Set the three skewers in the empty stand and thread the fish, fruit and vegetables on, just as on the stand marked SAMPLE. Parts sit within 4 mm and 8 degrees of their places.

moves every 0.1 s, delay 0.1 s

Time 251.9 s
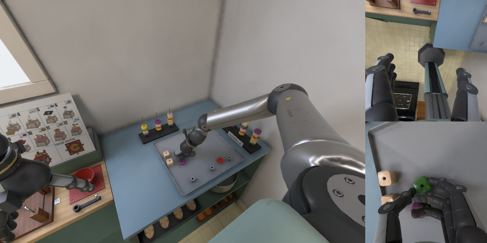C543 R496681377470593523589518542000t500470645i523514646m500485623r477480610e574567341 L423595279500600500585500553126t500576645i523426647m500426647r477426647e380503220 E468542

hold
hold
R500494499i500499500
R499487500i500500499
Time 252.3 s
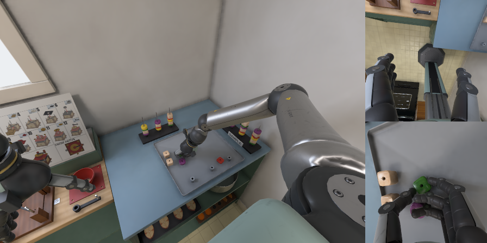C543 R497681378471593523589518542000t500470645i523512647m500485623r477480610e574567341 L423595279500600500585500553126t500576645i523426647m500426647r477426647e380503220 E468542

R493478506500502500500i500501500
R487472511500504500500
R478467516500507500500i500500499
R473466520500511499500t500503500e473485510
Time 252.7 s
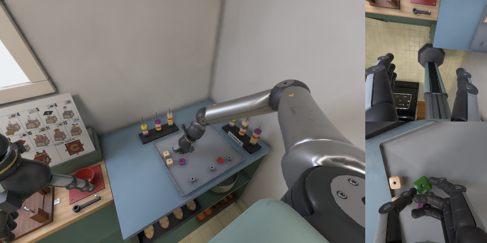C543 R493671381472593524591518538000t500471645i523515648m500485623r477480610e572563342 L423595279500600500585500553126t500576645i523426647m500426647r477426647e380503220 E468542

R470465523500514499500e467485511
R469466524500516499500t500503500i500496499e463488510
R470468523500517500500e460488507
R470468523500517500500e459490505
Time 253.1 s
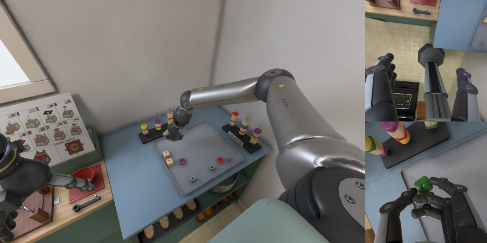C543 R480656392478593529597517518000t500472646i523515647m500485623r477480610e557557345 L423595279500600500585500553126t500576645i523426647m500426647r477426647e381503220 E468542

R470468523501516499500e455490503
R470468523501515499500
R473471521500513500500
R479478517500510500500
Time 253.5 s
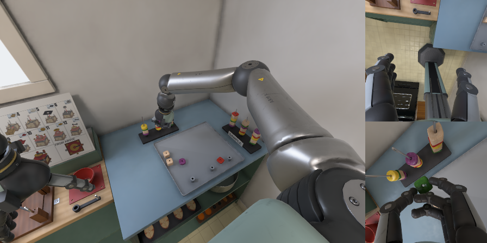C543 R468644401485593534598517497000t500472646i523514647m500485623r477480610e543553346 L423594279500600500585500553126t500576645i523426647m500426647r477426647e381503220 E468542

R484482513501507500500
R489487509501504499500
R493490506
R496493503500501500500
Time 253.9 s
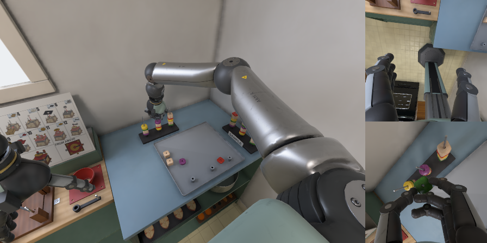C544 R460635408489593535597517485000t500472646i523514647m500485623r477480610e529550345 L424595279500600500585500553126t500576645i523426647m500426647r477426647e381503220 E468542

R498495502
R498497501501501500500
R499498500
R500499499500500500500
